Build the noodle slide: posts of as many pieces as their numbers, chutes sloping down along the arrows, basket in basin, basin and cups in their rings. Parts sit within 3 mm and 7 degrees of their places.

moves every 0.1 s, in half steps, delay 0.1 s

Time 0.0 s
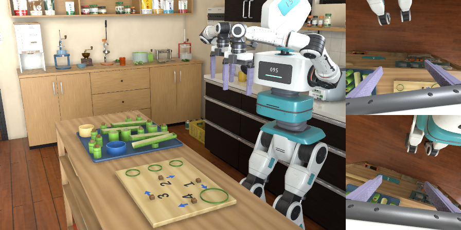C517 R566590697500600500560500420128e553536770 L571589620500600500560500420128e641536596

hold
R500494500 L500494500
R500480500e500482500 L500480500e500482500
R500464500e500464500 L500464500e500464500
R500454500e500456500 L500454500e500456500
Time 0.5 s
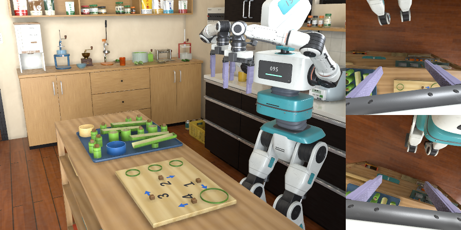C517 R566587697500600500560500420128e554535770 L571585620500600500560500420128e641535596

R500452500e501456498 L500452500e499456502
R500456500e500458500 L500454500e499458502
R500466500e499462502 L500466500e501460498
R500482500e499472502 L500484500e501472496
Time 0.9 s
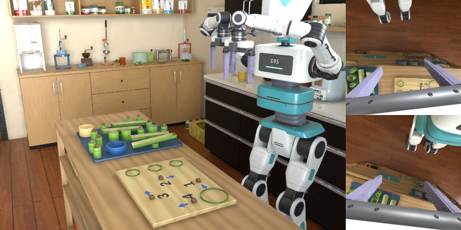C517 R566576697500600500560500420128e554525769 L571575620500600500560500420128e641525596

L500496500
hold
hold
hold
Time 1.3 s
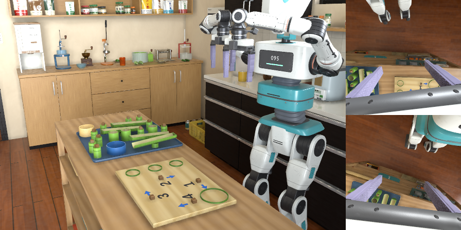C517 R566575697500600500560500420128e553522770 L571574620500600500560500420128e641522596

R493500517 L517518497500490500500
R483500534 L533540492500478500500
R476498544 L544556487500470500500
R473498547 L547566487500468500500
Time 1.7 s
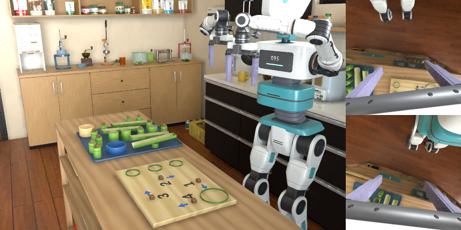C517 R563575702500600500560500420128e553524773 L576580618500600500568500427128e645523592

R477500542 L547572487500466500500
R484500533 L547572487501466498460e538516468
R492500519 L547570487501466498460e537514473
L545570486500466500460e536518474
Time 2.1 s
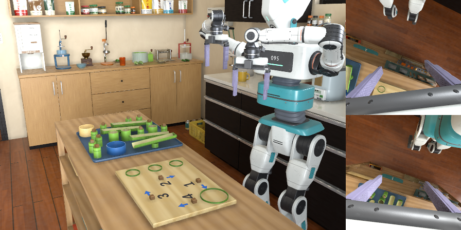C517 R559575710500600500560500420128e554531781 L587596616500600500585500447128e653526584

L544572487500468500500e533522475
L545572488500468500460e532522476
L545572488500466500471e530522479
L544572487500466500500e527524480
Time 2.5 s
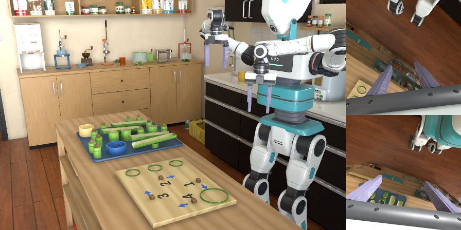C517 R558575710500600500560500420128e554532781 L597612613500600500596500471059e661531578

L543572489501466498500e524528480
L543574489501466498500e526526482
L541574488500466500500e523526485
L540570489500468500500e521526485
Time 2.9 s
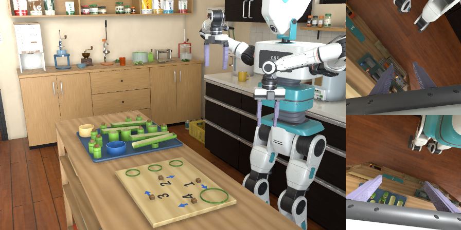C517 R558575710500600500560500420128e554531781 L606629610500600500600500497059e667537574

L533560492500476500500
L524546495500484500500
L511524495500492500500
L504508498
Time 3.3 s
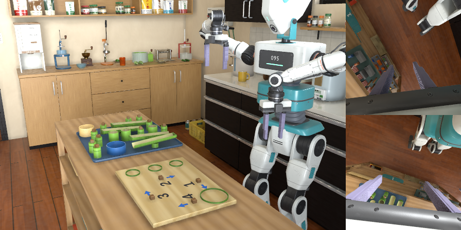C517 R558575710500600500560500420128e554531781 L613641608500600500599500514059e671543571

L500500500
hold
B500500499
B500500493
B500500481
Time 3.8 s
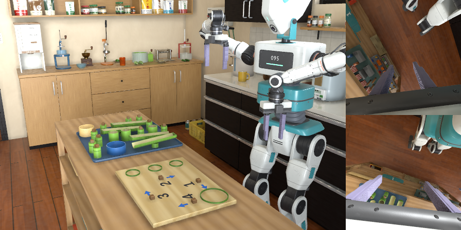C517 R559575710500600500559500420128e554531782 L613641609500600500599500513059e671543571

R499500502 B500500468
B500500455
L499500502 B500500445
B500500437
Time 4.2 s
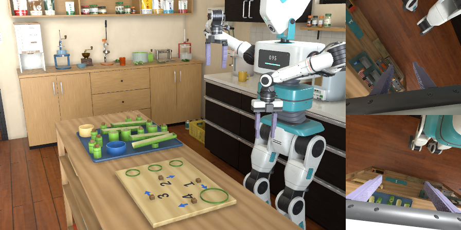C517 R560575722500600500550500413128e562531791 L602641614500600500600500502059e659543571

R500500503 L499500502 B500500431
B500500427
B500500427
B500500429
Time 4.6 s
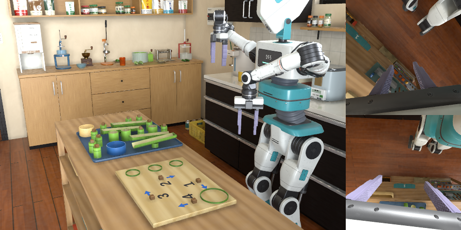C517 R568575745500600500528500404128e589532813 L583641631500600500597500478059e624543576

B500500433
B500500440
B500500449
R500500497 B500500459
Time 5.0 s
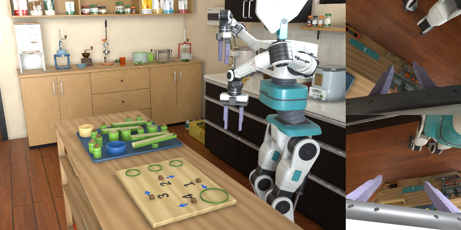C517 R577575760500600500511500401128e607532823 L572641645500600500592500461059e605543582

B500500472
B500500485
R498500499 L500500497 B502500495
B510500496
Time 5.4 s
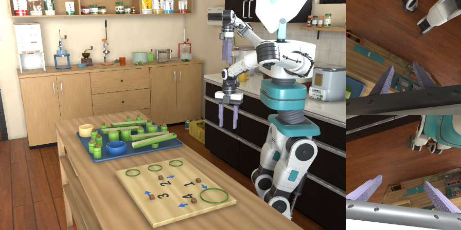C517 R582575766500600500503500400128e619532827 L568641651500600500589500455059e595543588

B521500491
B532500485
B541499481
B549499477
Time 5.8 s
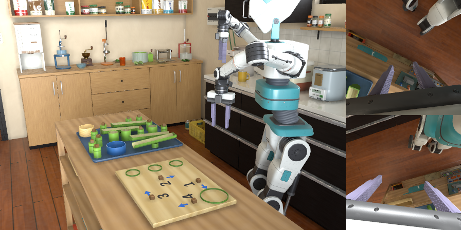C517 R573575768500600500500500400128e614531827 L556641654500600500588500452059e584543589

B556499474
L499500502 B561498472
B564498470
B565498469
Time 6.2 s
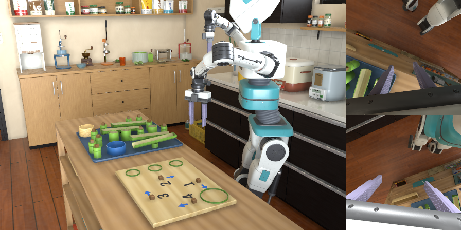C517 R553575775500600500492500400128e599531831 L527641663500600500583500445059e551543595

R502500501 B564498470
B562498471
B558499473
B552499475
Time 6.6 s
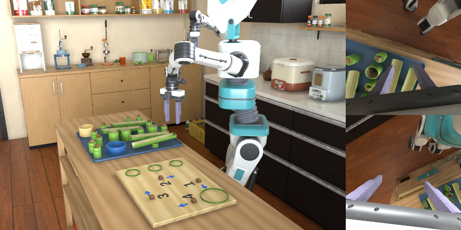C517 R532575785500600500483500401128e583532836 L496641675500600500578500437059e513543606

B545499479
B536499483
R501500498 B526500488
B516500493
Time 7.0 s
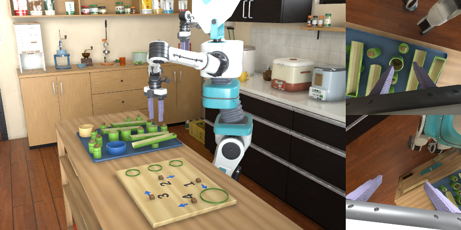C517 R519575792500600500477500403128e572532841 L476641685500600500574500433059e486543616

hold
R503498500
hold
hold
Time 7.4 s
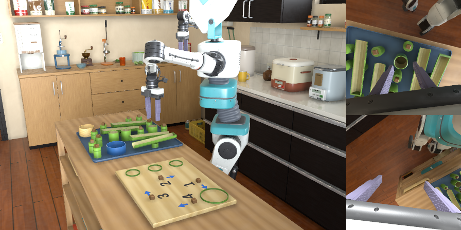C517 R517575793500600500476500403128e569531842 L474641687500600500573500432059e481543618

hold
L493504507
L488510513500502500500
L492528511
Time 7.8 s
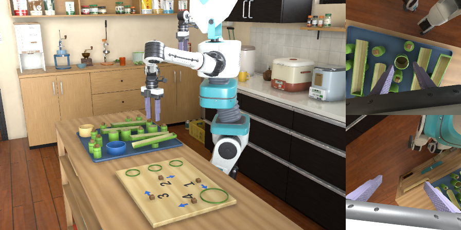C517 R517575793500600500476500403128e570531842 L472641688500600500573500432059e481543619

L498546503
L500558500
L500560500
L500548500e491538506
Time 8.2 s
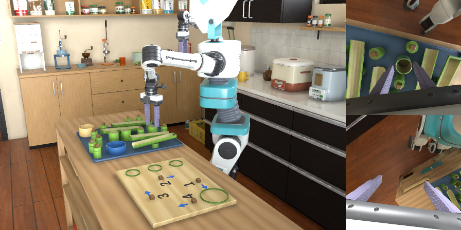C517 R517575793500600500476500403128e569531842 L472652689500600500573500431059e478548622

L500528500500500500487e496532499
L500514500e499518494
hold
L500502500
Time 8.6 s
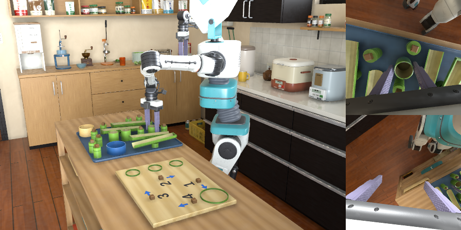C517 R517575793500600500476500403128e569531842 L472658689500600500573500431051e477554623

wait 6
L501500498
hold
hold
hold
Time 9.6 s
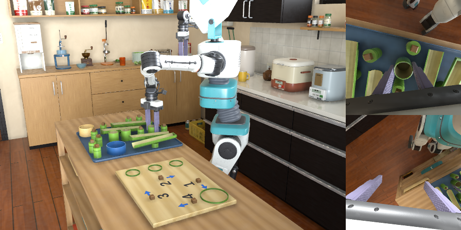C517 R517575793500600500476500403128e569531842 L472658688500600500573500431051e477554623

L500468500
L499438494
L497430470500496500500
L493440441500492500500
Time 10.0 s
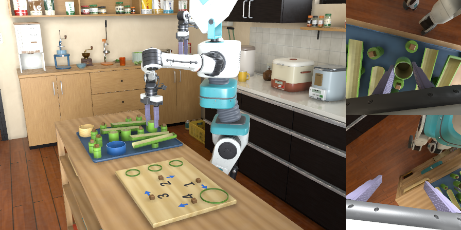C517 R517575793500600500476500403128e569531842 L472649687500600500573500432051e478551620

L489460413500488500500
L488478397498486499500
L488488393498486499500
L487492392497488500500
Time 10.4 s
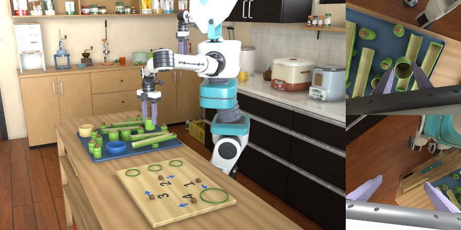C517 R517575793500600500476500403128e569531842 L469641668500600501579500439051e491550602

L487496392497488500500
L487498392498486499500
L485500391498486499500
L485502391497486500500
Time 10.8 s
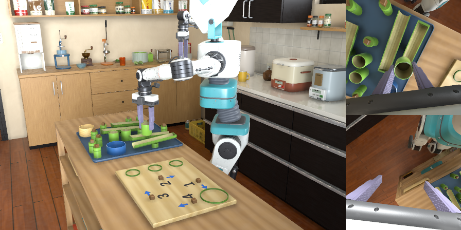C517 R517575793500600500476500403128e570531842 L466640641501600501585500448051e514559584

L487502392497486500500
L487504392499486502500
L485506391499488502500
L487506392498488499500
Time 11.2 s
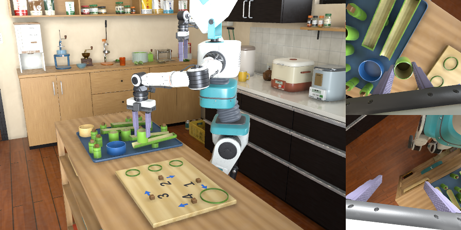C517 R517575793500600500476500403128e570531842 L464641619500600501590500456051e525564579

L486506393498486499500
L486510393497486500500
L486512393497486500500e516510499
L487514395497486500500e508508499
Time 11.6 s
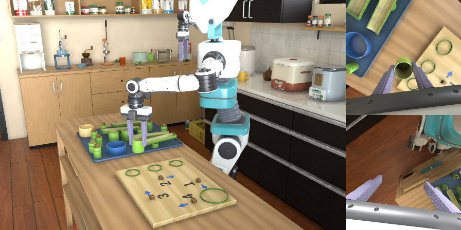C517 R517575793500600500476500403128e570531842 L461643596501600501594500466051e533567578

L486516396499488502500e502506501
L487520402499488502500e487496501
L489524423497490500500
L494528446497494500500
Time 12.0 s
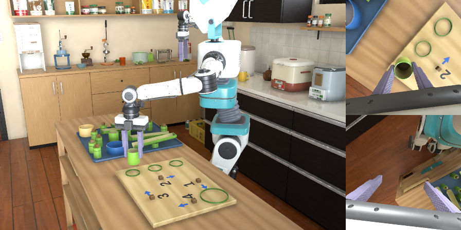C517 R517575793500600500476500403128e569531842 L458647573501600501597500475051e533568578

L494516474
L497504493
hold
hold
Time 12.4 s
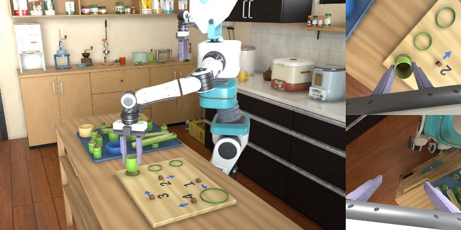C517 R517575793500600500476500403128e569531842 L458650568500600500597500476051e530567578

hold
hold
L499500502
hold
L499500502
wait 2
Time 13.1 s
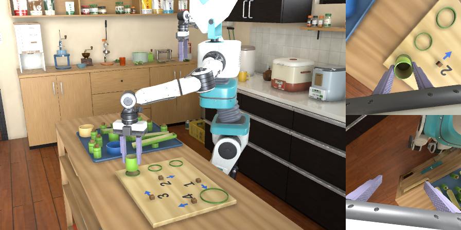C517 R517575793500600500476500403128e569531842 L457650569500600500597500476051e530567578

L503512500
L503524500
L501526498500498500500
L500520500
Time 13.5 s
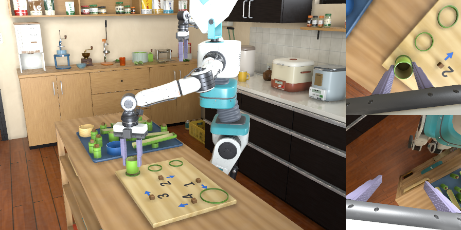C517 R517575793500600500476500403128e569531842 L458653569500600500597500477051e530567578

L500510500500500500500
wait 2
L500502500500500500510
L500500500
hold
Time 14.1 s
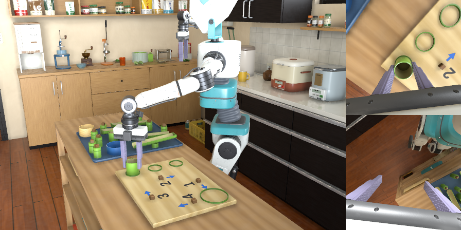C517 R517575793500600500476500403128e569531842 L458655569500600500597500477051e529566579

hold
hold
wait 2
L500470500
L499442504
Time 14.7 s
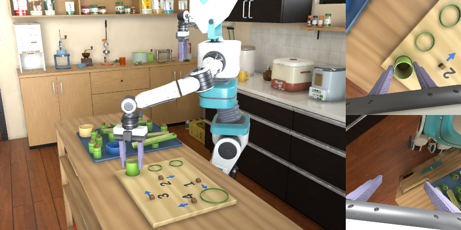C517 R517575793500600500476500403128e569531842 L458655569500600500597500477061e529566579

L492434529
L481442553
L471460575
L466480591500500500497
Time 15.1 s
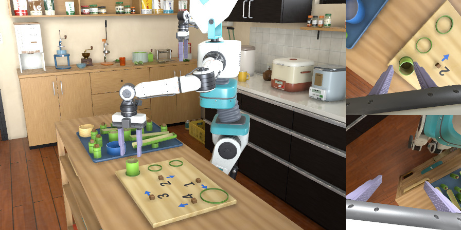C517 R517575793500600500476500403128e569531842 L455641577500600500597500477061e529566579

L464492597
L464496597501500498497
L464498597
L466500599
